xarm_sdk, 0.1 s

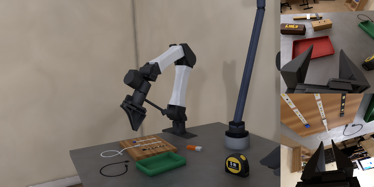R 337 -248 935, 56 1 -83, 18 97 13, 24. L 298 351 954, 78 -44 -44, -53 -85 -9, 75. Camera 934 771 1280, -52 -84 -17, -84 54 -7
right.set_servo_cartesian([336.6, -248.0, 935.3, 171.1, 32.7, 164.6])
right.set_gripper_position(271)
left.set_servo_cartesian([297.7, 350.6, 953.9, -168.2, -63.3, -42.4])
left.set_gripper_position(850)

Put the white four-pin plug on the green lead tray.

right.set_servo_cartesian([331.3, -235.0, 920.4, 178.0, 22.5, 167.7])
